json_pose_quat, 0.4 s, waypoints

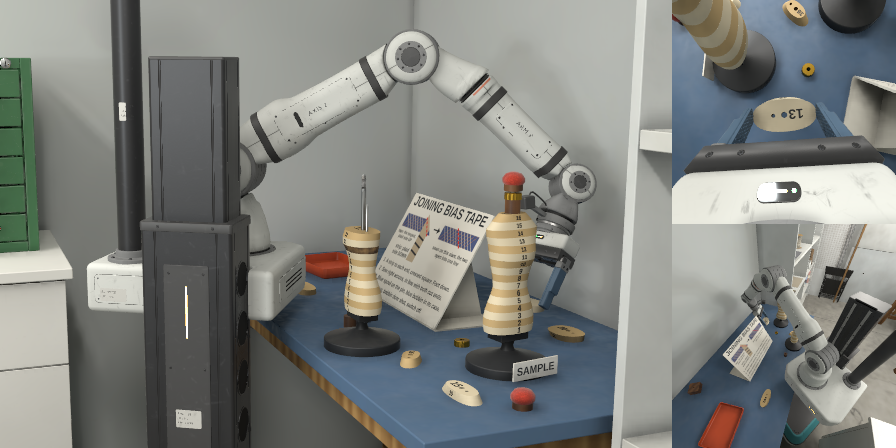R -8 -557 88, -40 35 -85, 66 75 0, 89. Base. Camera -1707 -550 495, 97 19 -17, 19 -98 1
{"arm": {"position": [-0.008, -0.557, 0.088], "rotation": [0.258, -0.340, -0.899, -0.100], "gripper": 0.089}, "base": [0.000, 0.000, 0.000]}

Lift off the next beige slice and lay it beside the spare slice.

{"arm": {"position": [-0.005, -0.559, 0.023], "rotation": [0.257, -0.339, -0.900, -0.097], "gripper": 0.079}}
